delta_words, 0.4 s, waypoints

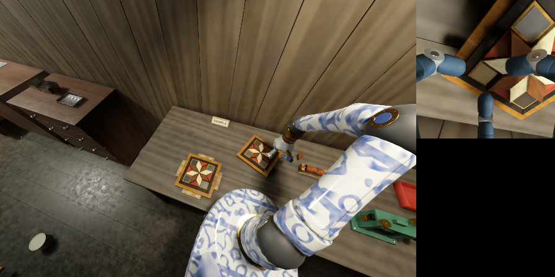R 370 707 371, 0 100 0, -84 0 55, 44, tips 0 -30 132, 26 15 133, -26 15 132. Base. Camera 1583, 0 83 56, 100 0 0

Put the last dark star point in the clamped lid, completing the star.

R right 165 down 13 away 22 cw 6 open 1t500500500i500500500m500500500 B500500500
